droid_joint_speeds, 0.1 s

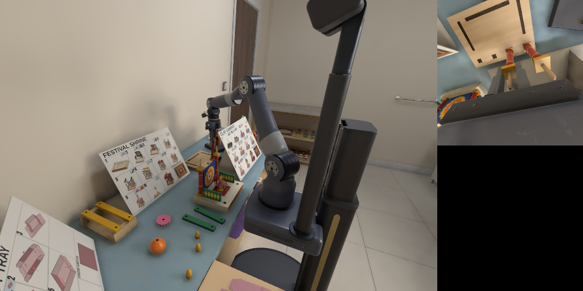R joints 31 42 66 0 72 -29, 516 -277 170, 0 0 -100, -4 -100 0, 25. Torso joints 477. Base. Camera -4 801 632, 37 -84 -39, -91 -42 3

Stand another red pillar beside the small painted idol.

[0.00, -0.10, -0.12, 0.00, 0.22, 0.00, 0.98, 0.000, 0.000, 0.000, 0.00]
